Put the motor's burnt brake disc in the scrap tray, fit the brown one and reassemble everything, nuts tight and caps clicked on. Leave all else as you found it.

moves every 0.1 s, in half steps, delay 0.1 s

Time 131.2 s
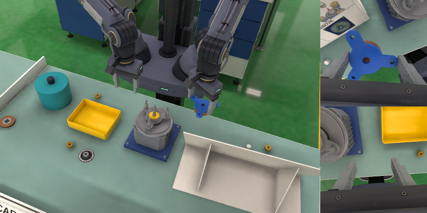C548 R482682436500600501406500535062e432610492 L547689424500600500437500578085e577594487

R576464439 L571580507
R574472441 L561584506
R568490445e562532440 L546586505
R559508452e553534448 L532584504
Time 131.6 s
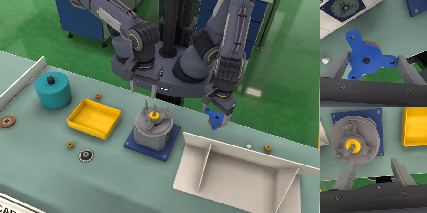C548 R498676423500600501406499535062e446615478 L562708425500600500437500578085e568594479

R534532472e530528466 L516570503
R511552491e505518482 L504552504
R498562504e491516489 L498530502
R498560504e491516489 L496514502
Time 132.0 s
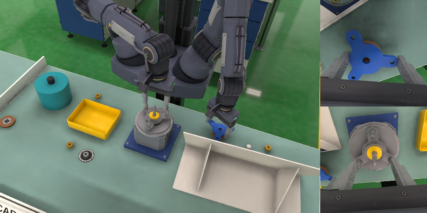C548 R504684418500600501407499535062e449620473 L565722425500600500437500578085e562597467

R500552504 L498504502
R498540502
R498526502
R498514502
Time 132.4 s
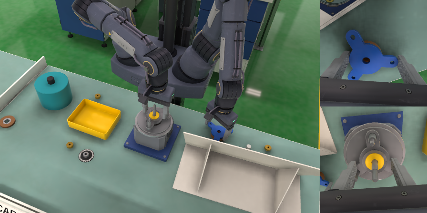C548 R504693418500600501406500535062e448622471 L565724425500600500437500578085e561598466

hold
hold
R500498502
R500498502500500500460 L500500502500498500517
R500500502500500500460
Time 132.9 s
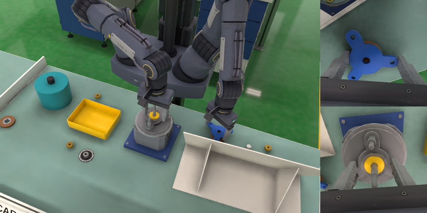C548 R504695418500600500407500535062e448623471 L565724425500600500437500578085e561598466

R500500502500500500460
hold
R498498504498500500460 L498498502
R500498504498500498490
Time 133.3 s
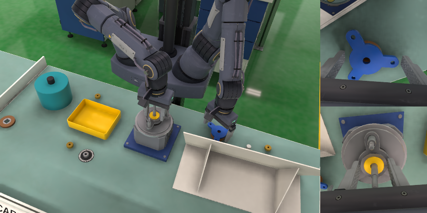C548 R504696418500600501407499536047e448623471 L565724425500600500437500577102e561598466

R500498502500500498490
R500498502500500500490
hold
hold
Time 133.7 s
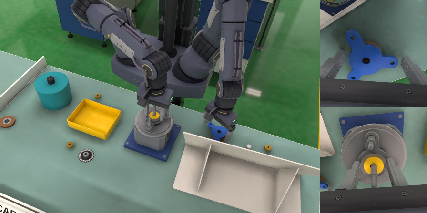C548 R504696418500600500407500536047e448622471 L565724425500600500437500577102e561598466

hold
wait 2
R500486502
R500472502
R500454502 L500490502
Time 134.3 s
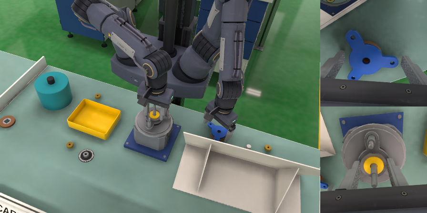C548 R504693418500600500407500536047e448622472 L565724425500600500437500577102e561598466

R500440502 L500480502
R500428504 L500470502
R498422506e505486512 L496462502e504488534
R487424517 L478444501
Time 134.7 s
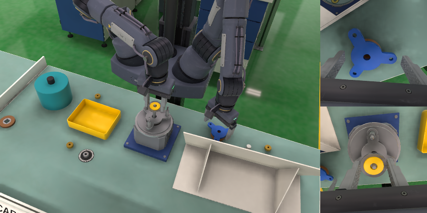C548 R504679418500600500406500535047e449618475 L565718425500600500437500577102e563596471

R470442532 L458428499
R453474553 L436418498
R442514568 L424422497
R439542572 L414426496
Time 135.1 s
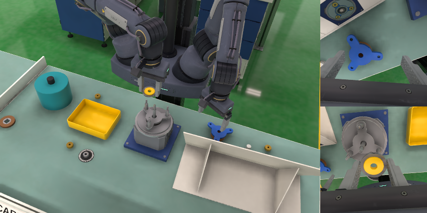C548 R496674428500600499407500535047e441612484 L553703424500600500437500577102e567593482

R441554570 L410430496
R446560566e449490546 L408434496
R448562564 L405436494
R448568562 L401438495
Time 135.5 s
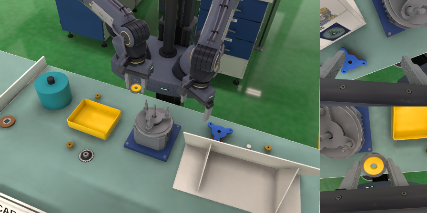C548 R484686441500600500407500535047e430609495 L533689423500600500437500577102e562592485

R450568559500498500500 L402444497e442500502
R452570557 L401448495e434502500
R454574555 L399454495e432506497
R457576553 L407472494e433508490
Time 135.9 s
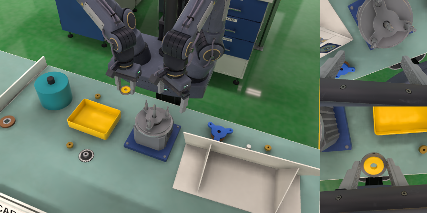C548 R474702453500600500406500535047e424608503 L513678421501600500436500577102e550593485

R459580551 L416494496e433512488
R467578542 L452528497
R474576532 L484556499
R487564519 L502568500
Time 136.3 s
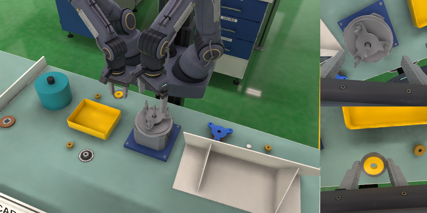C548 R466718462500600500406500535047e421610502 L501682420501600500437500577102e539595483

R497554508 L504572502
R502536502 L502560502
R502520500500500500500 L502546502
R500508502 L502528502
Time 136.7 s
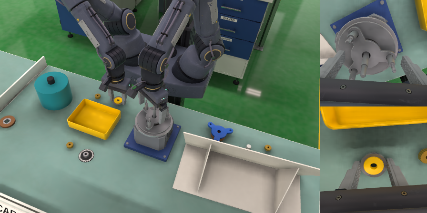C548 R466727463500600500406500535047e421614496 L501695420500600500437500577102e535597479

L502516502
hold
hold
hold
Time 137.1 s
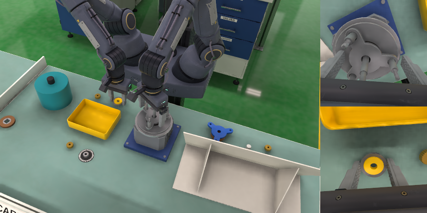C548 R466727463500600500406500535047e421614496 L501698420500600500437500577102e534597478

R502500502500500500515 L500498502500502500460
L500498502500502500460
L502500502500500500460
hold
L502498500500500500460
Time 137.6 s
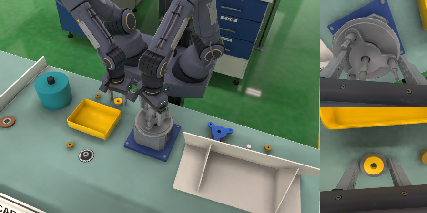C548 R466727463500600500406500535062e421614496 L501698420500600500437500578086e534597478

L500498502500500500490
L500498502498500500490
L500498502498500500490
L502498502500500500500
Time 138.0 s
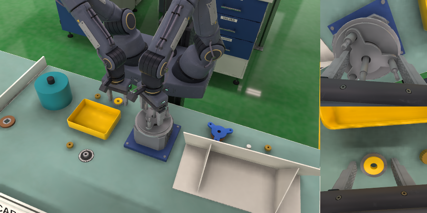C548 R466727463500600500406500535062e421614496 L501698420500600499437501578086e534597478

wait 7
L502498502
hold
hold
R500490500 L502484502
R500478500e493496515 L502468502
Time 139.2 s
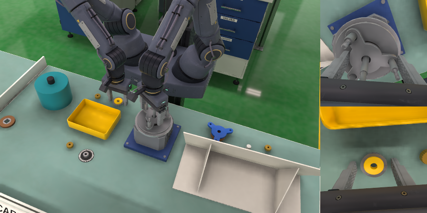C548 R466727463500600500406500535062e421613496 L501698420500600500437500578086e534597479

R500466502 L502448502e513492517
R502458500500500500507 L502434502
R511442489 L502422502
R523428478 L506418502
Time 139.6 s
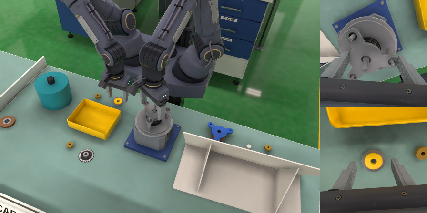C548 R466720462500600500406500535062e421610502 L502686420500600500437500578086e539595482

R534420466 L532432498
R539418457 L564456492
R545420449 L587474488
R547422447e518504471 L597482487e563494506
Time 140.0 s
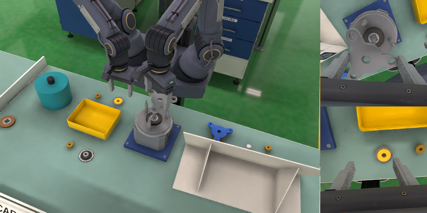C548 R473703454500600500406500535069e425607503 L510674419500600500437500578086e550593484

R549426447 L600486489e561496506
R549428447 L600488489e561498506
R552428442 L604490489e560500504
R552432440500502500500 L601492487
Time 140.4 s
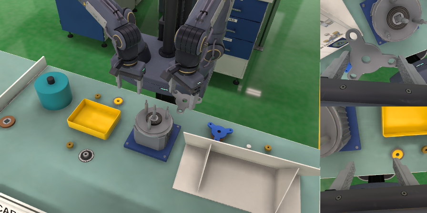C548 R483687443500600500406500535069e430609495 L531672416500600500437500578086e564592486

R552438438 L599494487
R556440436 L602494489
R560448434 L602496489
R558466434 L598498489
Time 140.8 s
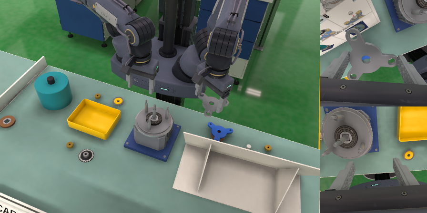C548 R495674429500600501406500535069e442612483 L552671413500600500437500578086e575594487

R546504445 L588500490
R533542460e533536456 L576504491
R517566479e510530467 L558506494
R504572494e495522480 L540510497
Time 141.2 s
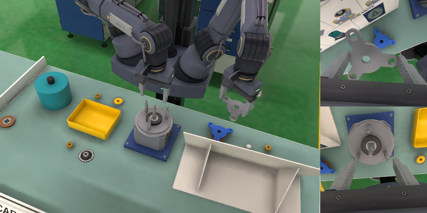C548 R503675419500600501406500535069e449617476 L569672411500600500437500578086e579594487

R498578502e489520485 L520506501
R498578504e491522485
R500564504e495518484
R498550504e497514488 L498496502
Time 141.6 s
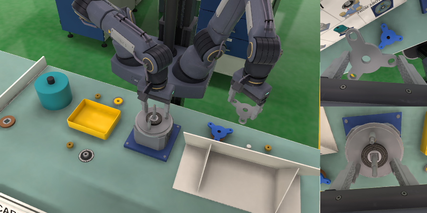C548 R504693418500600501406500535069e448623471 L575674410500600500437500578086e578594486

R498532502e497510492
R498518502e500508494
R500506502e500504498
Re500502498
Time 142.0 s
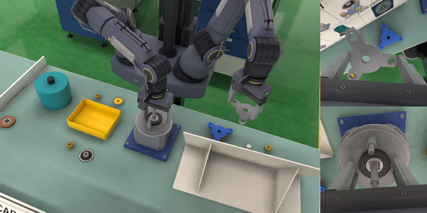C548 R504700418500600501406500535069e448624470 L574674410500600500437500578086e578594486

hold
R498498502500500500460
R498498502500500500460
R498498502500500500460
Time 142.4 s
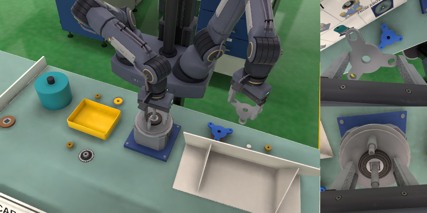C548 R504700418500600501406500535069e448624470 L574674410500600500437500578086e578594486

hold
R498498502498500500460
R500498502498500500490
R500498502500500500490
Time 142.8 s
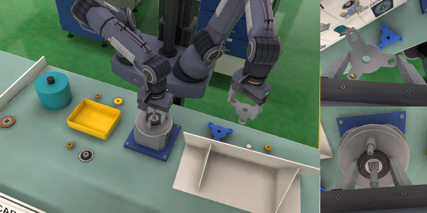C548 R504700418500600500406500535055e448624470 L574674410500600500437500578086e578594486

R500498502500500500490
hold
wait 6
L498496504
L496496504
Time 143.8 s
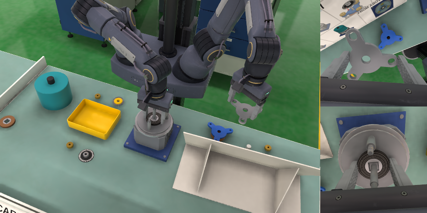C548 R504700418500600500406499535055e448624470 L574674410500600500437500578086e578594486

hold
hold
hold
R500488502
R500476502
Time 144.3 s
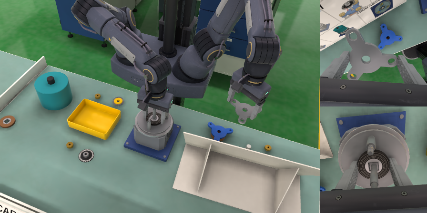C548 R504699418499600500406499535055e448624470 L574674410500600500437500578086e578594486

R502462502
R500452504
R498442504
R498434502
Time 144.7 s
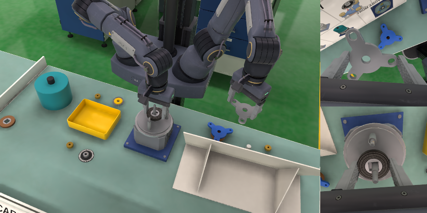C548 R504690418500600500406500535055e449621472 L574674410500600500437500578086e578594486

R498428502
R492434505e501490510
R463454513
R427484521
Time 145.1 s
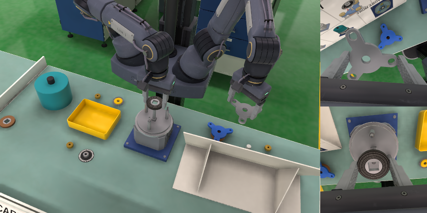C548 R502677418500600500406500535055e448617476 L574674410500600500437500578086e578594486

R404508529
R396522533
R398530533e429492547
R396534531
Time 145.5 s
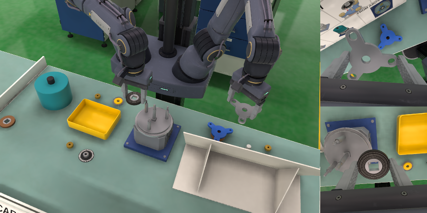C548 R481681424500600500406500535055e433614486 L574674410500600500437500578086e578594486

R400538531
R400542531
R404548530500498500500
R408554528e454510537
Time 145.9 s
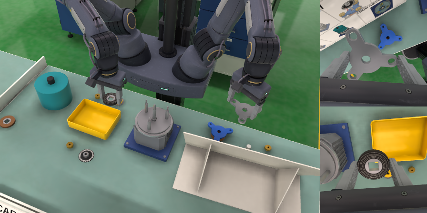C548 R460690430500600500406500535055e422613496 L574674410500600500437500578086e578594486

R421560523
R437560520
R459554515
R478542507
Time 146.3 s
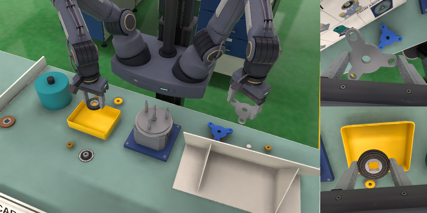C548 R447703434500600500406500535055e415616500 L574673410500600500437500578086e578595486

R492524503
R498508502
hold
hold
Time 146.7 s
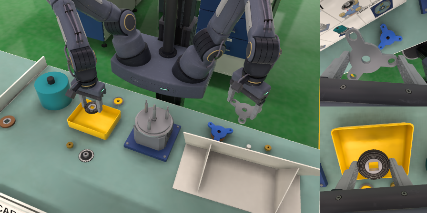C548 R446706434500600500406500535055e415617499 L574674410500600500437500578086e578595486

hold
hold
R500518502
R500540502
R500562502
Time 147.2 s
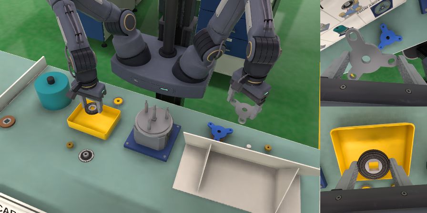C548 R446710434500600500406500535055e414618498 L574674410500600500437500578086e578595486

R500572502e488532469
R500566502e488532471
R500550504
R500532502
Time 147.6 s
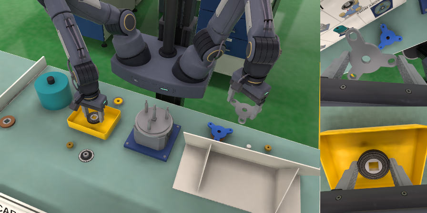C548 R446724434500600500406500535055e412624492 L574674410500600500437500578086e578594486

R500520502500500500512
hold
hold
hold
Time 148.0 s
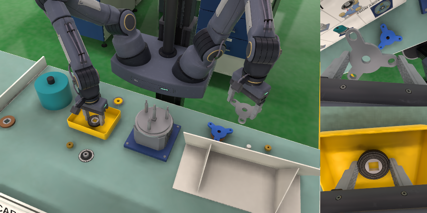C548 R446726434500600500406500535067e412625491 L574674410500600500437500578086e578594486

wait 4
R498498502
hold
hold
hold
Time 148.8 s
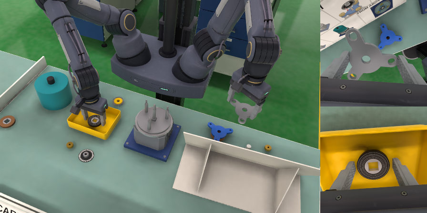C548 R445726434500600500406500535067e412625491 L574674410500600500437500578086e578594486

R500482502
R500462502
R500442502
R494434500500502500505
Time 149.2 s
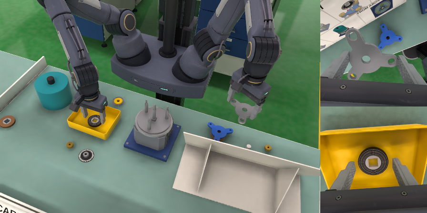C548 R445720434500600500406500535067e413622494 L574674410500600500437500578086e578594486

R466444498500514500500
R434464498500526500500e486492533
R412480496500534500500e478502530
R401486495500536500500
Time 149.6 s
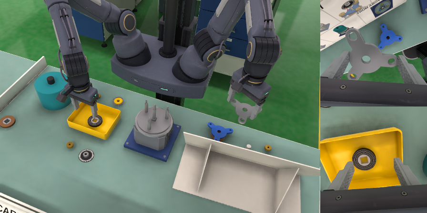C548 R434711433500600500413500549072e411619501 L574674410500600500437500578086e578595486

R399492495500536500500
R397494495500534500500
R397496495500534500500
R398498497500536502500
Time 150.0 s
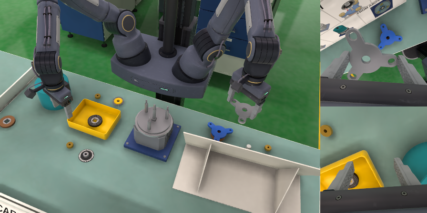C548 R413710432501600500428500569072e408620504 L574674410500600500437500578086e578594486

R397498495500536502500
R397498495500534500500e476528498
R395500495500536500500e476532494
R397502495500536502500e477534489
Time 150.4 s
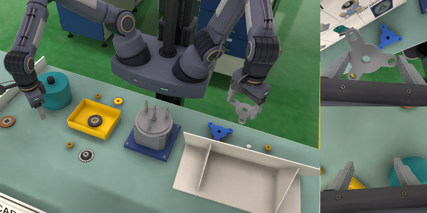C548 R391710431501600501448500586072e403625503 L574673410500600500437500578086e578594486

R399502495498534502500
R401504495498534500500
R408508496500534500500
R420510495500536502500
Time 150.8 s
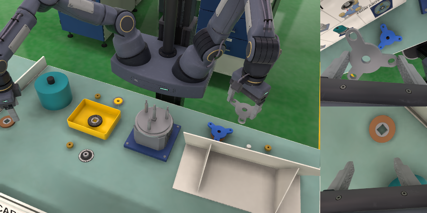C548 R370711429501600500471500596072e399634499 L574673410500600500437500578086e578594486

R440512496500536502500
R458512499500532502500 L502498502
R478508499500520502500
hold
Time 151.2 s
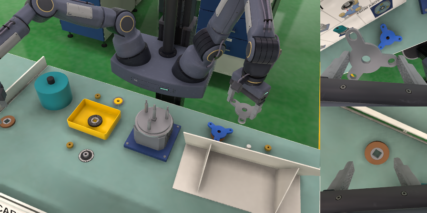C548 R360714429500600501493499600072e398640495 L574674410500600500437500578086e578594486

hold
hold
hold
R502508506500506500500
R505520512500514500500
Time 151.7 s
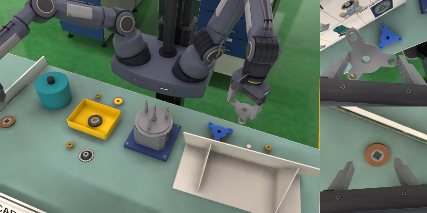C548 R360714428500600501494499600072e398640496 L574674410500600500437500578086e578594486

R505532514498516500500
R505536512498516500500
R505542508
R502544504
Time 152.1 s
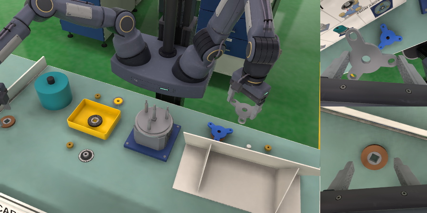C548 R361721431500600500505500600072e397640497 L574674410500600500437500578086e578594486

R500536502
R500520502
R502506502
hold
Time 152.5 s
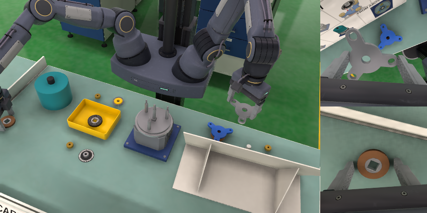C548 R361727431500600500505500600072e396643496 L574674410500600500437500578086e578594486

hold
R502498500500500500460
R500498500500500500460
R500498502500500500460
hold
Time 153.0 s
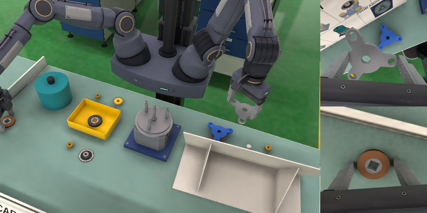C548 R361727431500600500505500600072e396643496 L574674410500600500437500578086e578594486

hold
R502498502500500500460
R502498502500500500490
R502498502500500500490
R500498500500500500490
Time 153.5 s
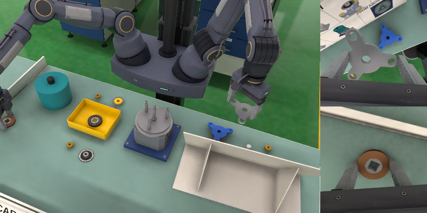C548 R361727431500600500505500600055e396643496 L574674410500600500437500578086e578594486

hold
hold
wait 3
R502490502
R502480502
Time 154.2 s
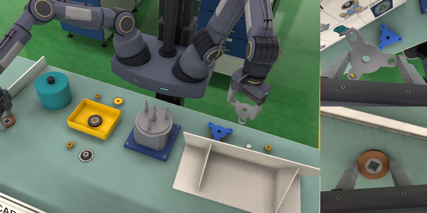C548 R361727431500600500505500600055e396643496 L574674410500600500437500578086e578594486

R502466502e501492508
R504456502
R520440501
R544426497500496500500
